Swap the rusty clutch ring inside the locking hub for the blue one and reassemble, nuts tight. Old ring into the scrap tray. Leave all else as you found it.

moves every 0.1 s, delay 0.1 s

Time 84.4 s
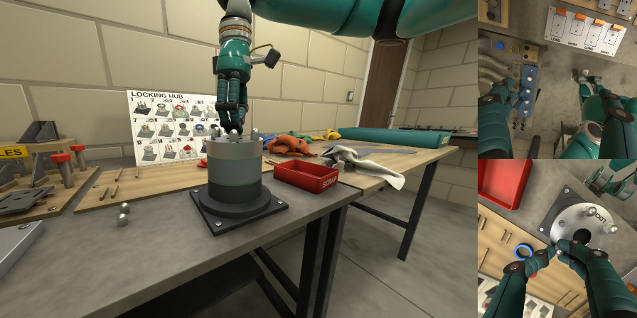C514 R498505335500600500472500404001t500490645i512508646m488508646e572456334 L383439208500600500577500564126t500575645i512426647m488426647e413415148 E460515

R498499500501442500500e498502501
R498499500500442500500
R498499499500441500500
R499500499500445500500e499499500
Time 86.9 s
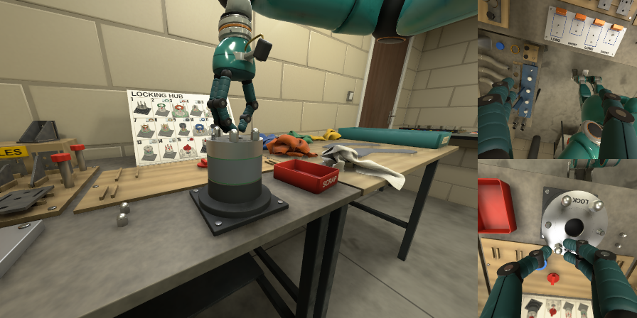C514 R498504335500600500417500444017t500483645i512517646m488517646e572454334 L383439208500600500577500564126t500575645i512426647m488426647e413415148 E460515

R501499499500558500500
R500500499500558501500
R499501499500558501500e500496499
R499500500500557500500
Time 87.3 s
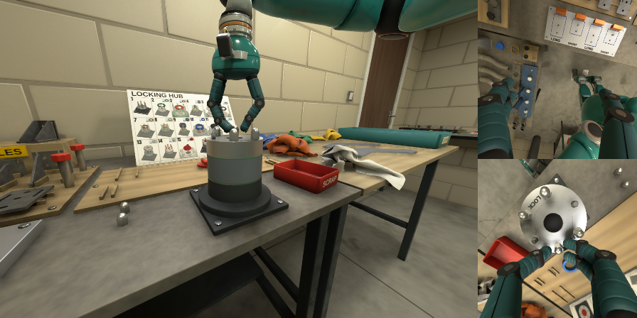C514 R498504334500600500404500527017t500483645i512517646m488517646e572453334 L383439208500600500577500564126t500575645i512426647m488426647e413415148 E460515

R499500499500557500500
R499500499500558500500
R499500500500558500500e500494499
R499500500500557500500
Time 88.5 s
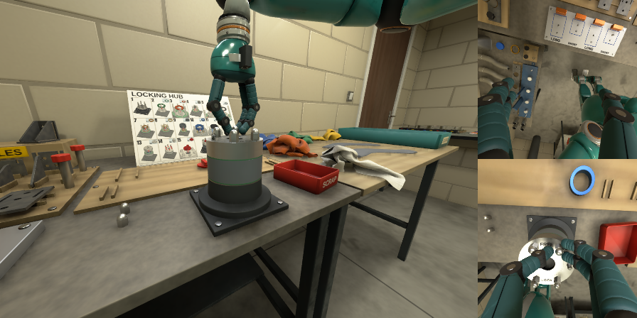C514 R497505334500600500582500557010t500486645i512513646m488513647e571451333 L383439208500600500577500564126t500575645i512426647m488426647e413415148 E460515

Rt500504500i500495500m500495500
Rt500499500i500495500m500495500
Rt500499500i500501500m500494500
Rt500504498i500497498m500497498
Rt500509496i500495497m500496497
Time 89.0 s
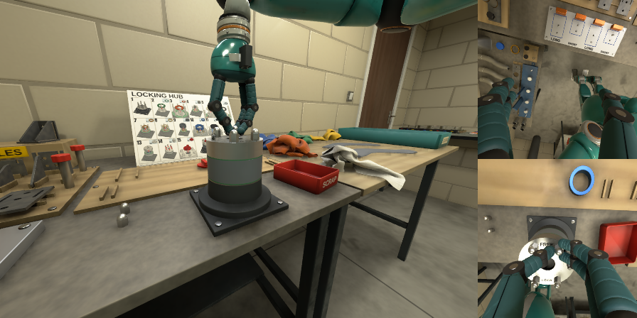C514 R497505334500600500582500557004t500487646i512510647m488508648e572451333 L383439208500600500577500564126t500575645i512426647m488426647e413415148 E460515

R499500500500496500500e499498500
R500500500500476500500t500508497m500496498e499496499
R501499500500454500500m500495498
R501499500500444500500
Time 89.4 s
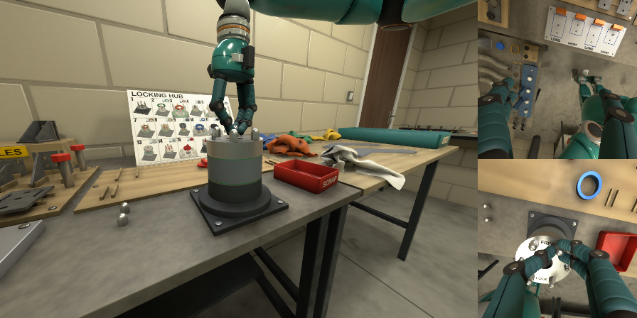C514 R497505334500600500566500576002t500490645i512509646m488509646e572450333 L383439208500600500577500564126t500575645i512426647m488426647e413415148 E460515

R501500500500443500500i500495498m500494498
R501499500500443500500t500508497i500494498
R501499500500442500500t500510496m500493497
R501500501500442500500i500494498e501501500
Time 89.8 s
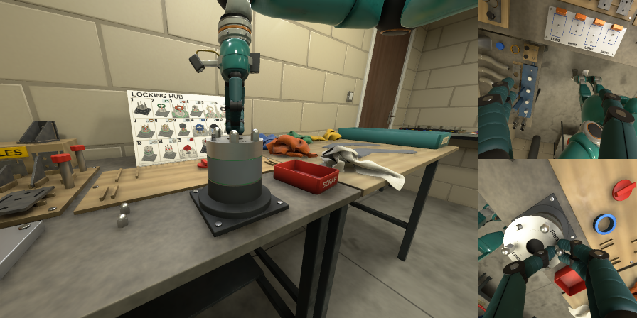C514 R498505334500600500485500599001t500490645i512508646m488508647e572452333 L383439208500600500577500564126t500575645i512426647m488426647e413415148 E460515

R501500501500442500500
R501499501500443500500
R500500502500443500500
R500500502500442500500e501500500
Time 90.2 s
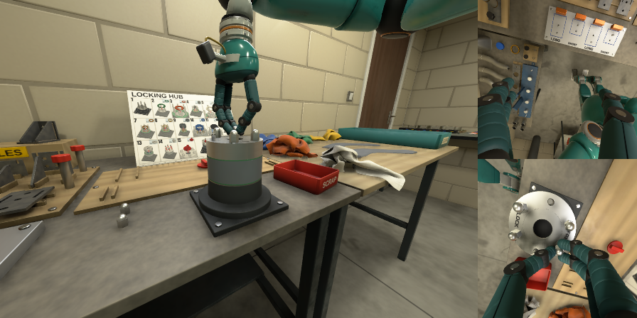C514 R499505334500600500415500552001t500490645i512508646m488508646e572453334 L383439208500600500577500564126t500575645i512426647m488426647e413415148 E460515

R500499502501442500500
R499500502501442500500
R499500502500442500500
R499499501500442500500
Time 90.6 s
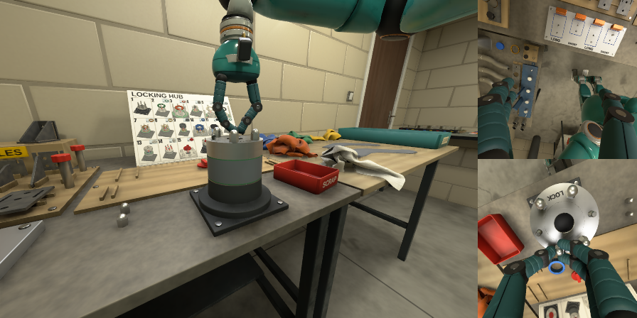C514 R499505335500600500405500468001t500490645i512508646m488508646e573454334 L383439208500600500577500564126t500575645i512426647m488426647e413415148 E460515

R498500501500443500500
R498500501500443499500e498501501
R498500501500442500500
R498500500500442500500
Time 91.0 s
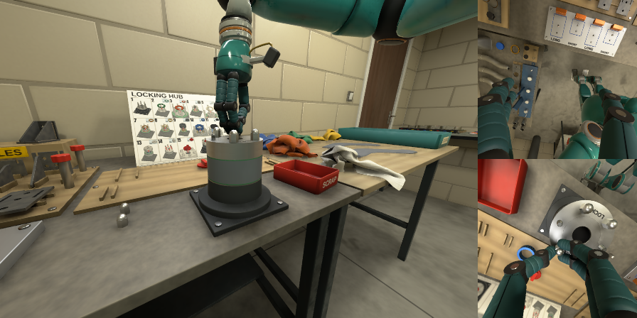C514 R498505335500600500464500407001t500490645i512508646m488508646e572456334 L383439208500600500577500564126t500575645i512426647m488426647e413415148 E460515

R498500500500443500500
R498499499500443500500
R499499499500442500500e497502501
R499500499500442500500
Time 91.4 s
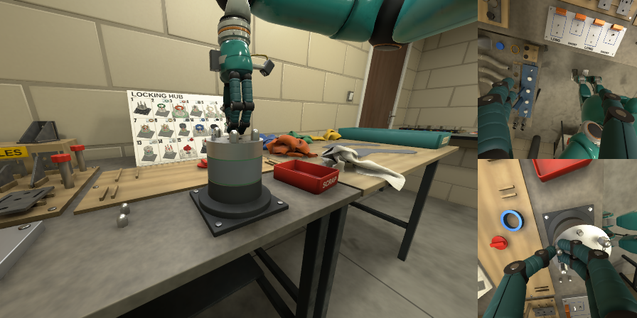C514 R497505335500600500548500412001t500490645i512508646m488508646e571457335 L383439208500600500577500564126t500575645i512426647m488426647e413415148 E460515

R499500499501446500500
R500500499501467500500
R500500500500488500500
Re500495499
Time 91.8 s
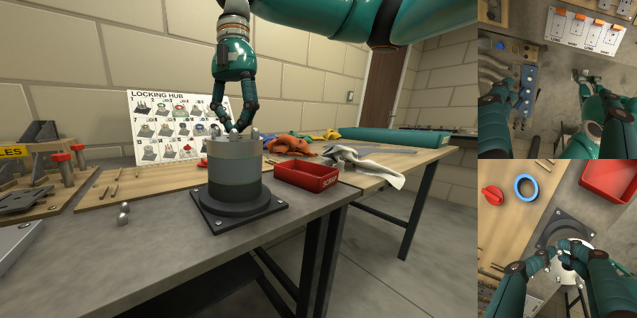C514 R497505335500600500590500457001t500490645i512508646m488508646e570458335 L383439208500600500577500564126t500575645i512426647m488426647e413415148 E460515

hold
hold
R500500500500500500500t500507497i500495498m500495498
R500500500500499500500t500502499i500498499m500498499
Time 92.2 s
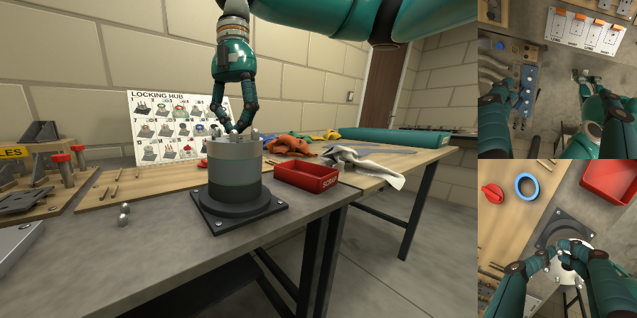C514 R497505335500600500590500457001t500490645i512509646m488508646e571457335 L383439208500600500577500564126t500575645i512426647m488426647e413415148 E460515

R501500500t500499500i500501500m500501500
R501500500500505500500t500498500i500502500m500502500
R501499500500526500500t500497500i500504500m500504500
R501498501500546500500t500496500i500505500m500505500
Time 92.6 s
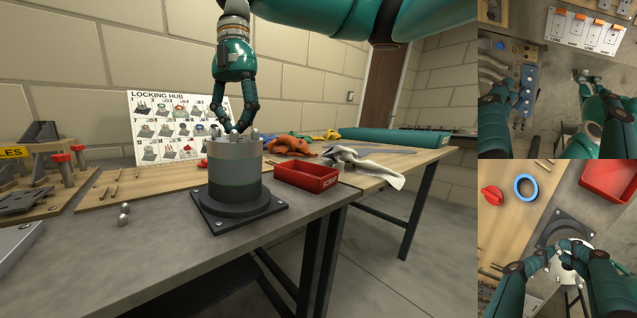C514 R497505335500600500587500451004t500488645i512510646m488509646e571457335 L383439208500600500577500564126t500575645i512426647m488426647e413415148 E460515

R501498501500555500500t500494500i500507500m500507500
R501499500500557500500
R501500500500558500500t500497500i500503500m500503500
R501500500500558500500e501495499
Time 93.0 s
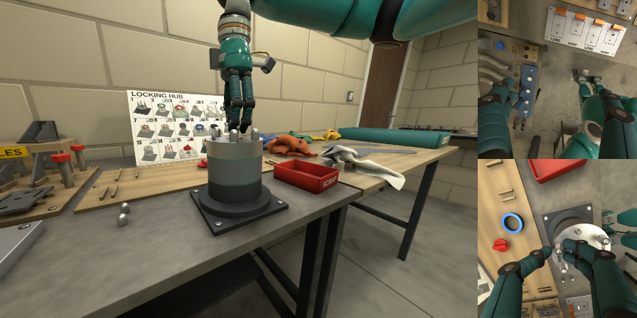C514 R498504335500600500523500403017t500482646i512517646m488516646e571457335 L383439208500600500577500564126t500575645i512426647m488426647e413415148 E460515

R500500500500557501500
R501500499500557501500
R501499499500558500500
R501500499500558500500e500496499
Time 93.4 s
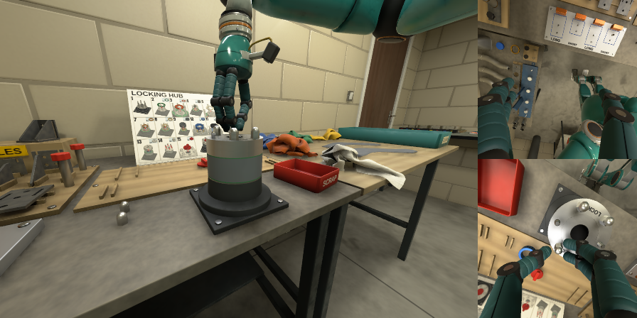C514 R498504335500600500440500420017t500482646i512517646m488516646e572455334 L383438208500600500577500564126t500575645i512426647m488426647e413415148 E460515

R500501500500558500500
R500500500500557500500
R500501499499557500500e501495499
R500500499500558501500
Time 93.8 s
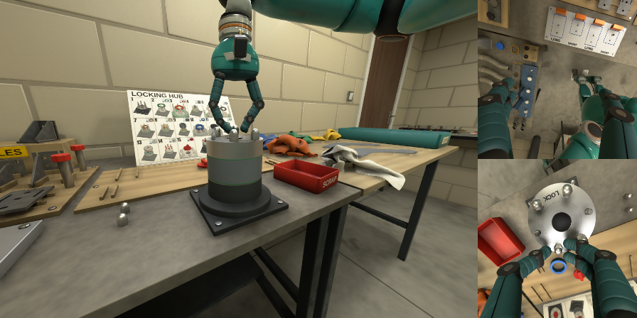C514 R498504335500600500400500495017t500482646i512517646m488516646e572454334 L383439208500600500577500564126t500575645i512426647m488426647e413415148 E460515

R500500499500558500500
R500500499500557500500
R499500499500557500500
R499500499500558500500
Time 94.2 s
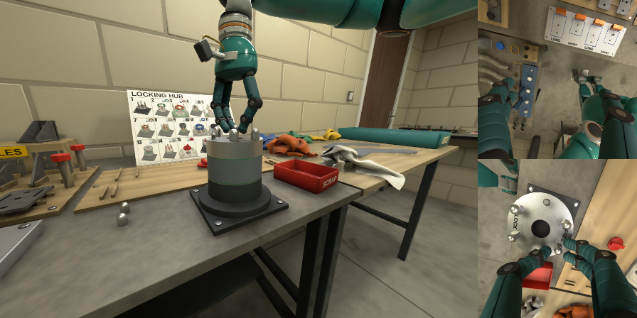C514 R498504334500600500432500573017t500482646i512517646m488516646e572452334 L383439208500600500577500564126t500575645i512426647m488426647e413415148 E460515

R499500499500558500500e500494499
R499500500500557501500
R499500500500557501500
R499501500500558500500
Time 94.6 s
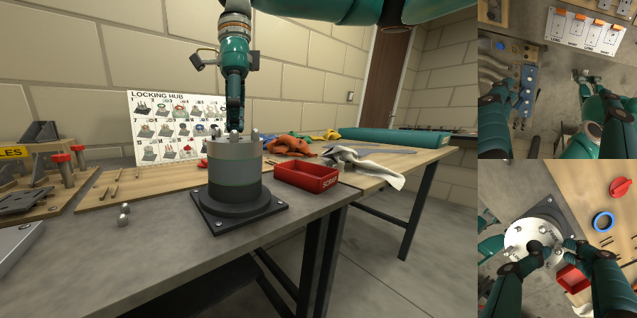C514 R498504334500600500512500599017t500482646i512517646m488516646e572451333 L383439208500600500577500564126t500575645i512426647m488426647e413415148 E460515

R499501500500558500500
R499501500500554500500t500504500i500496500m500496500
R499501500500533500500t500505500i500495500e499497500
R499500500500512500500t500505500m500496500
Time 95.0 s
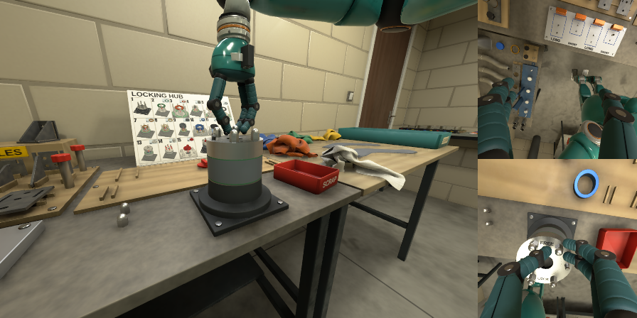C514 R497505334500600500580500560014t500484646i512516646m488515646e572451333 L383439208500600500577500564126t500575645i512426647m488426647e413415148 E460515

Rt500505500i500495500m500495500
Rt500505500i500495500m500495500
Rt500505500i500495500m500495500
Rt500501500i500495500m500495500
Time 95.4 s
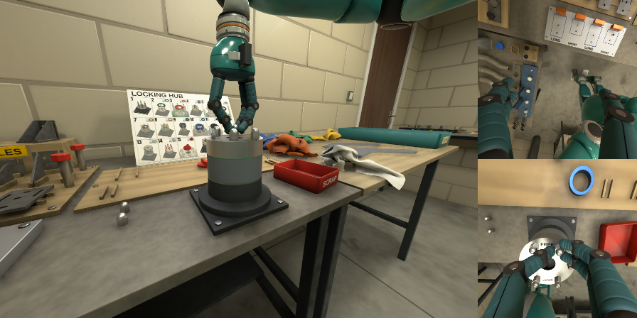C514 R497505334500600500583500556004t500489646i512510647m488511647e571449333 L383439208500600500577500564126t500575645i512426647m488426647e413415148 E460515

Ri500500499m500494500
Rt500504498i500498498m500497498
Rt500509496i500495497m500495497
R500500500500496500500t500510496i500494498m500495497
R500500500500475500500
R501500500500454500500t500508497
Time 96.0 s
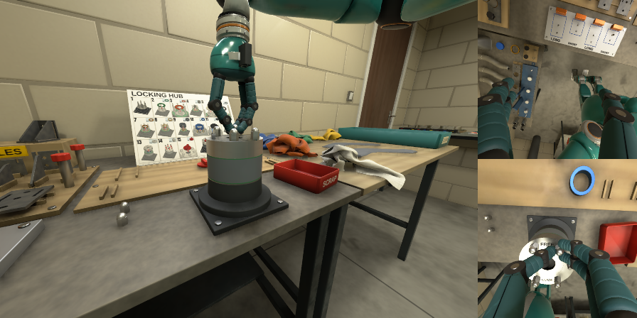C514 R497505334500600500581500558002t500490645i512509646m488509647e571450333 L383439208500600500577500564126t500575645i512426647m488426647e413415148 E460515

R502500500500445500500
R502500500500443500500t500509496i500494498m500494497e501501500
R501500500500442500500t500510496m500493497
R501500501500442500500t500511495i500493498m500492497
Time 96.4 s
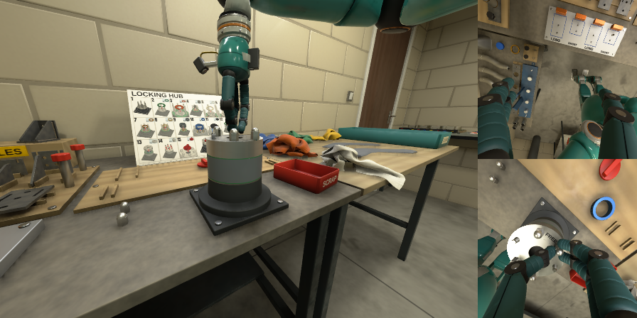C514 R498504334500600500518500598001t500490646i512508646m488509647e572451333 L383439208500600500577500564126t500575645i512426647m488426647e413415148 E460515

R501500501500442500500i500493497e501501500
R501500501500442500500
R501500502500442500500m500493497
R501500502500443500500
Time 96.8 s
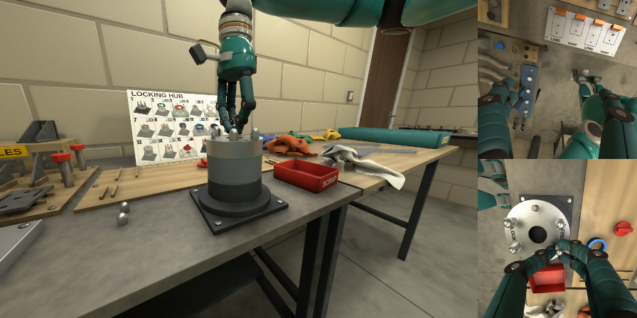C514 R498505334500600500436500576001t500490646i512508646m488508647e572452333 L383439208500600500577500564126t500575645i512426647m488426647e413415148 E460515

R500500502500443500500
R500500502500442500500e499500500
R499500502500442500500
R499500502501443500500
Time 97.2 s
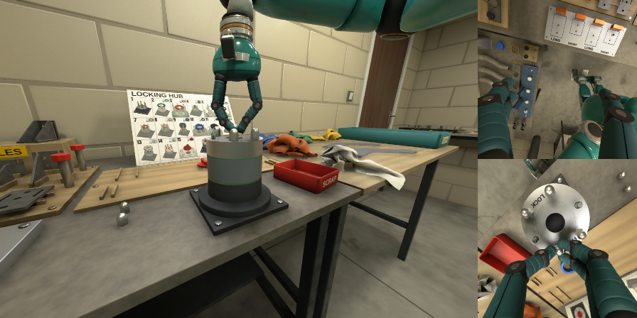C514 R499505335500600500400500500001t500490646i512508646m488508646e573453334 L383439208500600500577500564126t500575645i512426647m488426647e413415148 E460515

R499500501501443500500
R498500501500442500500
R498500501500442499500e497500501
R498500501500442500500
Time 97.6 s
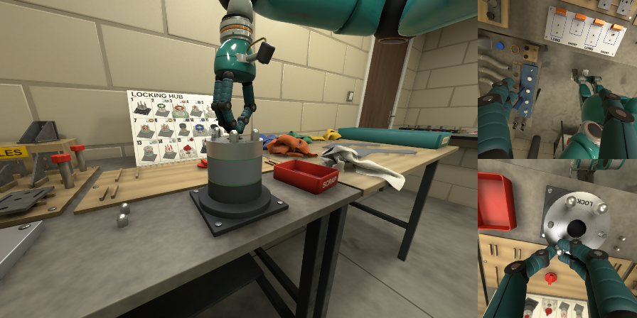C514 R498505335500600500436500423000t500490646i512508646m488508646e572455334 L383439208500600500577500564126t500575645i512426647m488426647e413415148 E460515

R498499500500442500500
R498500500500443500500
R498500499500443500500
R498499499500442500500
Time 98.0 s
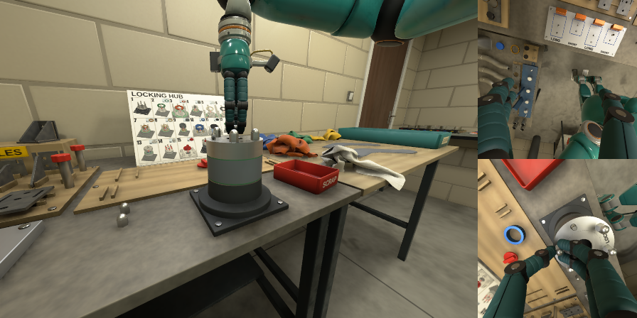C514 R498505335500600500517500401000t500491645i512508646m488508646e571456334 L383439208500600500577500564126t500575645i512426647m488426647e413415148 E460515

R499500499500442500500e497502501
R499500499500446500500
R500500499501466500500
hold
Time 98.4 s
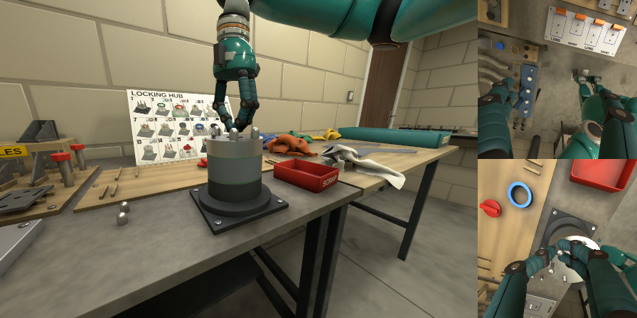C514 R497504335500600500586500448000t500491645i512508646m488508646e570457335 L383439208500600500577500564126t500575645i512426647m488426647e413415149 E460515

R500500500
hold
R500500500500500500500t500508497i500495498m500495498
R500500500500499500500t500503499i500498499m500498499
Rt500499500i500501500m500501500
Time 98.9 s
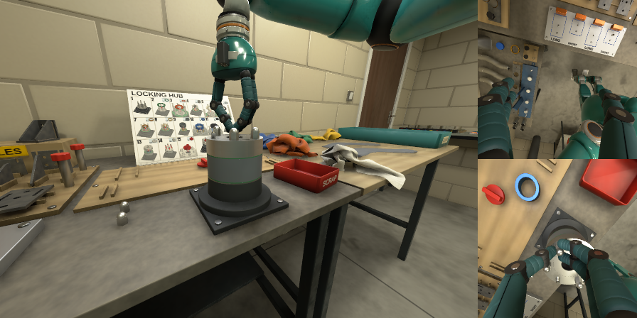C514 R497504335500600500590500457000t500491645i512508646m488508646e570458335 L383439208500600500577500564126t500575645i512426647m488426647e413415148 E460515

R501500500t500498500i500502500m500502500
R501500500500505500500t500497500i500503500m500503500
R501500500500525500500t500496500i500504500m500505500
R501499501500546500500t500493499i500507500m500507500e501495499
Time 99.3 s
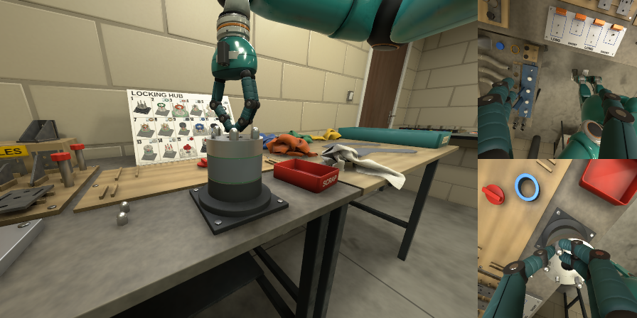C514 R497504335500600500589500455005t500488646i512510646m488510647e571457335 L383439208500600500577500564126t500575645i512426647m488426647e413415149 E460515

R501499501499555500500t500495500
R501500500499557500500t500497500i500503500
R500500500500558500500i500501500m500501500
R500500500500558500500e503493498
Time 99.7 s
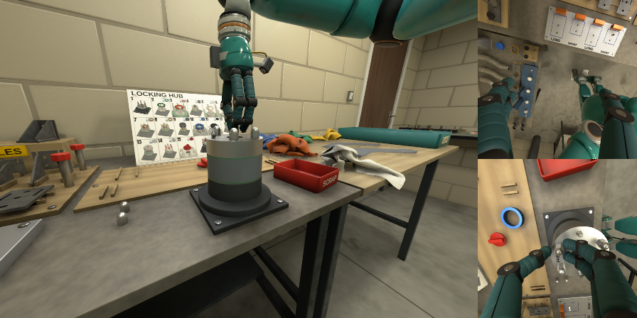C514 R498504335500600500533500406017t500482646i512516646m488516647e571456335 L383439208500600500577500564126t500575645i512426647m488426647e413415148 E460515

R501500500500558500500
R501499499500558500500
R501502499500557500500
R501500500500557500500
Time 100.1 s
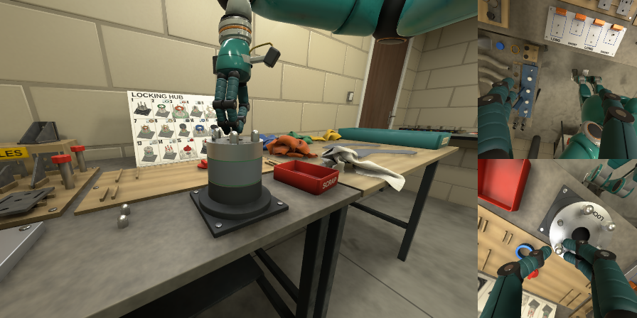C514 R498505335500600500449500414017t500482646i512516646m488517647e572455334 L383440208500600500577500564126t500575645i512426647m488426647e413415148 E460515

R501499500500558500500
R500499499500558500500e501495499
R500500499500557500500
R500500499500557500500
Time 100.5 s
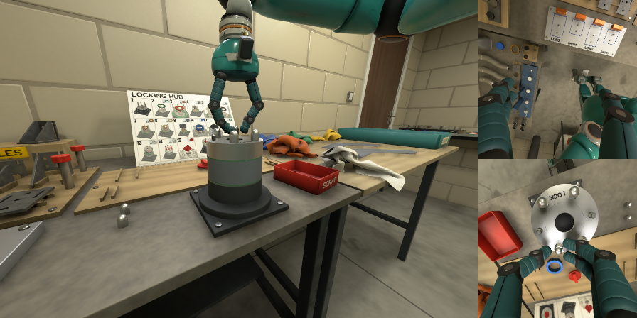C514 R498505335500600500401500484017t500482646i512516646m488517647e572454334 L383440208500600500577500564126t500575645i512426647m488426647e413415148 E460515

R500500499500558500500
R500500499500558500500
R499500499500558500500e501494499
R499500499500557500500
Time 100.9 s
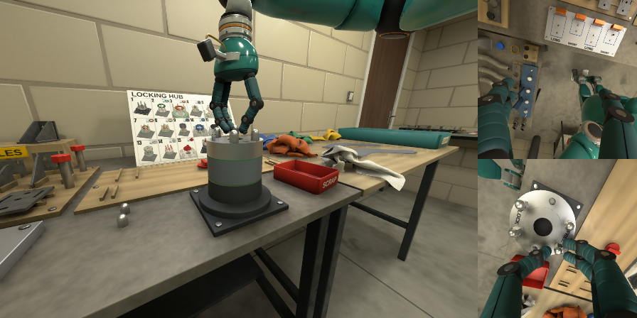C514 R498505334500600500424500565017t500482646i512516646m488517647e572453334 L383439208500600500577500564126t500575645i512426647m488426647e413415148 E460515

R499500499500557500500
R499500500500558500500
R499500500500558500500
R499500500500557500500
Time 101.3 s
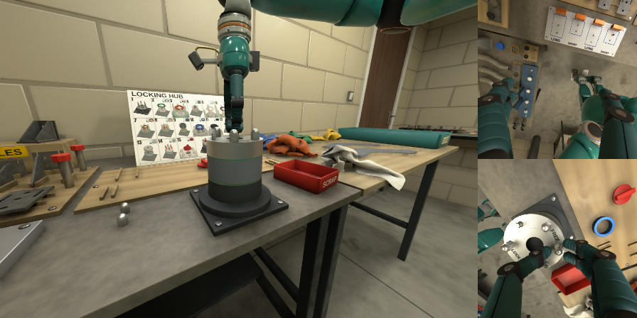C514 R498504334500600500502500600017t500482646i512516646m488517647e572451333 L383439208500600500577500564126t500575645i512426647m488426647e413415148 E460515

R499501500500557500500e501494499
R498501500501554500500t500505500i500496500m500496500
R499500500501533500500m500495500
R500500500500511500500t500506500i500496500m500495500
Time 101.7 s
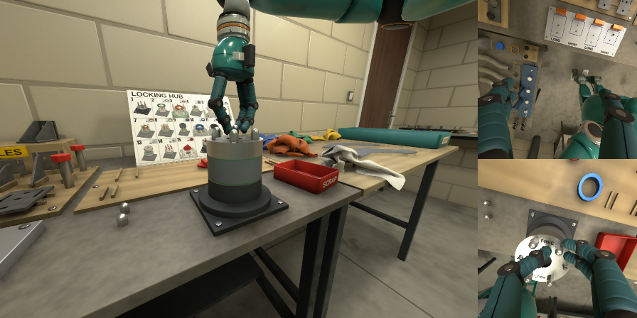C514 R497505334500600500576500565016t500483646i512516646m488516647e571449333 L383439208500600500577500564126t500575645i512426647m488426647e413415148 E460515

Rt500506500i500495500m500495500
Rt500505500i500495500m500495500
R500500500500500500500t500501500i500495500m500495500
Ri500499500m500494500
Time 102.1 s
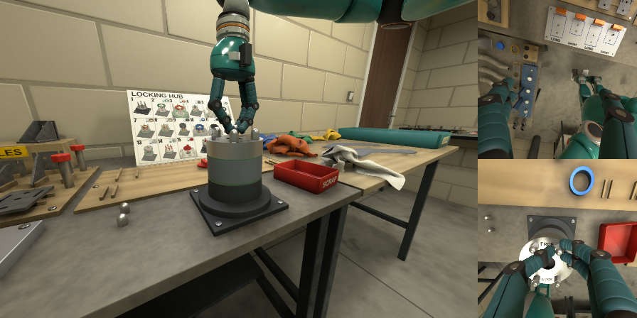C514 R497505334500600500582500557005t500489646i512511647m488511647e571449333 L383439208500600500577500564126t500575645i512426647m488426647e413415148 E460515

Rt500503499i500499499m500498499
Rt500508497i500496498m500497498
Rt500510496i500494498m500495497
R500500500500496500500
R500500500500477500500
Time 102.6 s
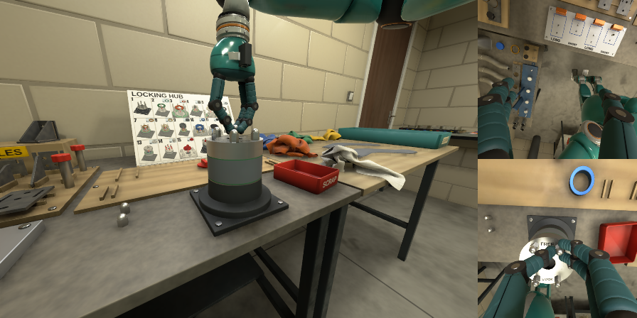C514 R497505334500600500582500558002t500490646i512509646m488509647e571449333 L383439208500600500577500564126t500575645i512426647m488426647e413415148 E460515

R501500500500456500500
R501499500500447500500m500494498
R501499500500445500500t500509496m500494497
R501499500500445500500t500510495i500494497m500493497e502501500
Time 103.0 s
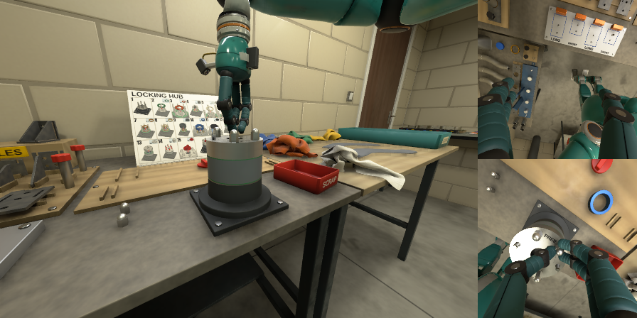C514 R497505334500600500531500595001t500490646i512509647m488509647e571451333 L383439208500600500577500564126t500575645i512426647m488426647e413415148 E460515

R501499501500444500500t500511495i500493497
R501498501500444500500m500493497
R501498501500445500500
R501498502500445500500e500501500
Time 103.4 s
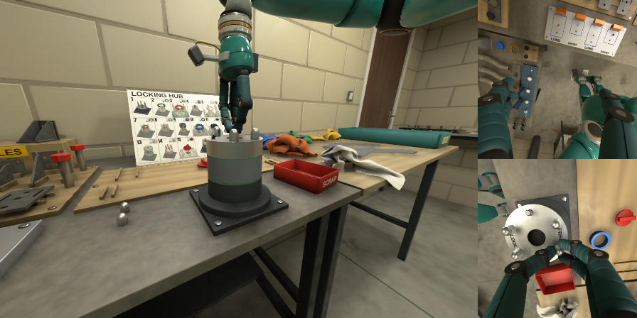C514 R498504334500600500449500586001t500490646i512508646m488508646e572452334 L383439208500600500577500564126t500575645i512426647m488426647e413415148 E460515

R500498502500445500500
R500498502500445500500
R500498502500444500500e500500500
R499498502500444500500
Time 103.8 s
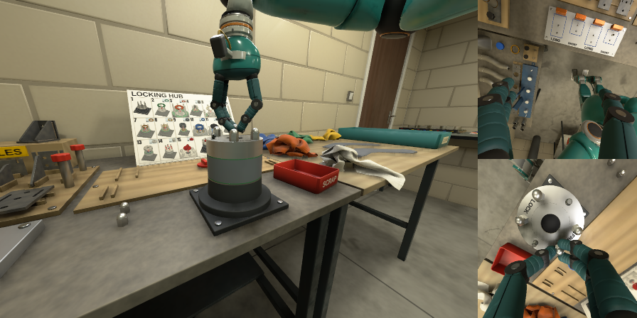C514 R499504334500600500402500520001t500490646i512509646m488508646e572453334 L383439208500600500577500564126t500575645i512426647m488426647e413415148 E460515

R499498502500445500500
R499498501500445500500
R498498501500445500500
R498498501500444500500e499499500
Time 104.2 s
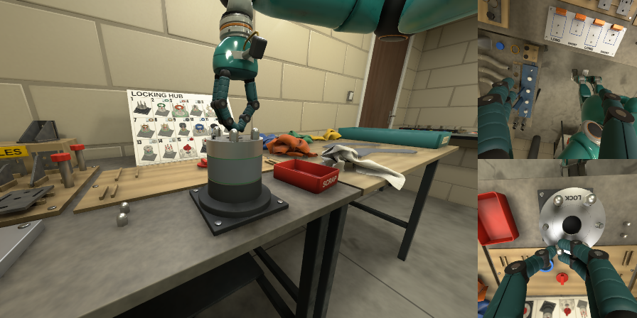C514 R499504335500600500420500441001t500491646i512509646m488508646e572454334 L383439208500600500577500564126t500575645i512426647m488426647e413415148 E460515

R499498501500444500500
R499499500500445500500
R499502500500445499500
R498500500500444500500
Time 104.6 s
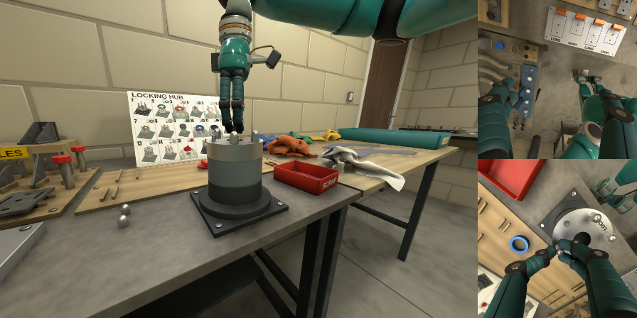C514 R498504335500600500491500400000t500491645i512509646m488508646e572456334 L383440208500600500577500564126t500575645i512426647m488426647e413415148 E460515

R499499499500448500500
R500499499500468500500
R500500500500489500500
hold
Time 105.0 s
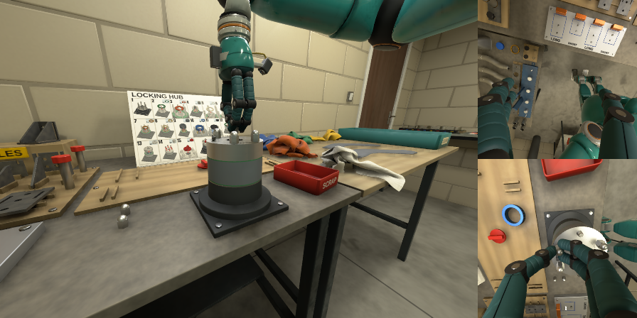C514 R497504335500600500549500413000t500491645i512509646m488508646e571458335 L383440208500600500577500564126t500575645i512426647m488426647e413415148 E460515

hold
R500497500
R499493498500501500500t500509496m500494498
R493487492500506500500
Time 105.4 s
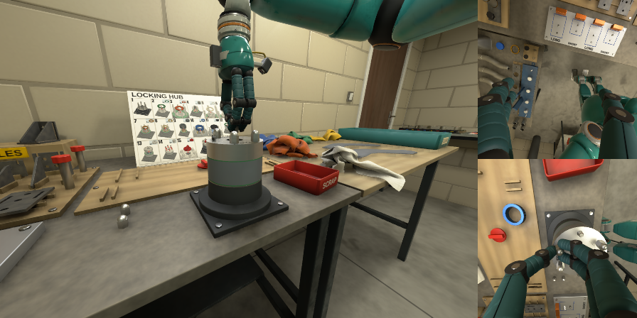C514 R497503335500600500549500413000t500491645i512509646m488508646e571457335 L383440208500600500577500564126t500575645i512426647m488426647e413415148 E460515

R486485483500513500500t500508497i500494498m500495498e484490502
R478489473500522500500e473493504
R472496465500529500500e466497505
R469500462500532500500e461498504
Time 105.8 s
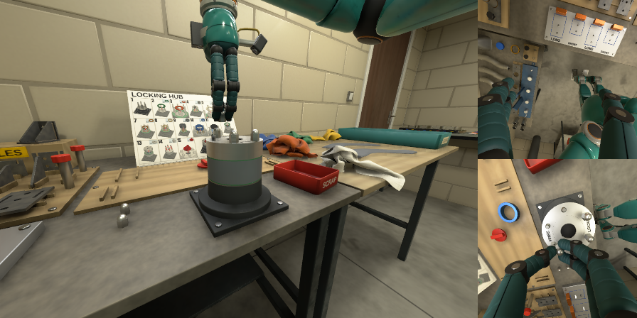C514 R490498326500600500525500403001t500491646i512509647m488509647e564454336 L383439208500600500577500564126t500575645i512426647m488426647e413415148 E460515

R468502463500533500500t500507497i500494497e459497502
R469512466500534500500
R470523471499534500500m500495498
R472531477499533501500
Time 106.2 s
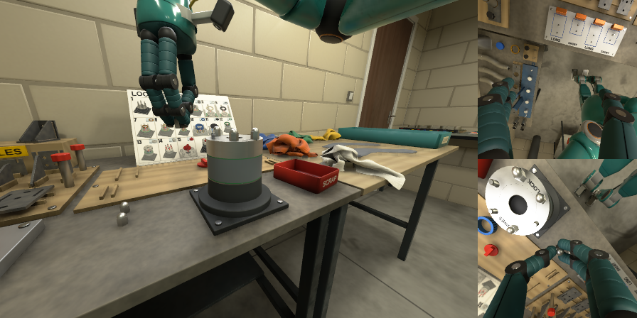C514 R476501311501600501476501403001t500491646i512509646m488509647e546454337 L383439208500600500577500564126t500575645i512426647m488426647e413415148 E460515

R474537482500532501500
R475539483500532501500
R476540484500531501500
R479541486500528500500
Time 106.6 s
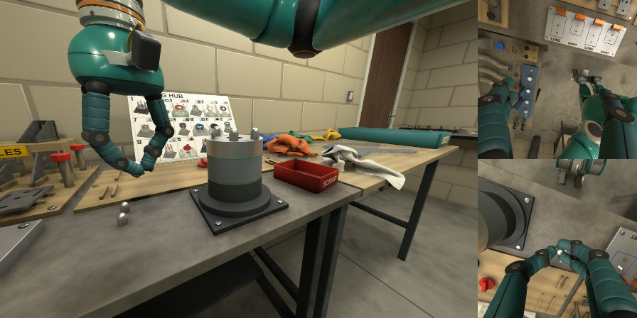C514 R464517302500600500433500426001t500491646i512509646m488509647e532460336 L383439208500600500577500564126t500575645i512426647m488426647e413415148 E460515

R483540489499525500500e481519495
R491533494499517501500
R497524498500509501500
R500516500
